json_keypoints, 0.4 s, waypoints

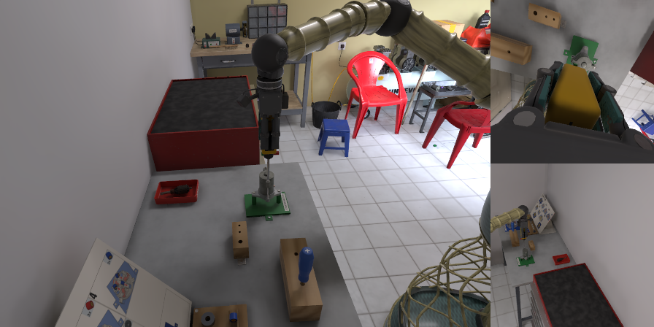R 829 8 292, 0 1 -100, 27 -96 -1, 42. Camera 729 699 695, 20 -79 -57, -98 -22 -4
{"arm": {"points": [829.5, 7.5, 412.2, 821.2, 37.9, 292.4, 837.6, -21.6, 292.1]}}

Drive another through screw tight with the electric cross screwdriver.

{"arm": {"points": [830.3, 7.7, 403.3, 822.9, 32.8, 283.3, 837.1, -16.9, 283.2]}}
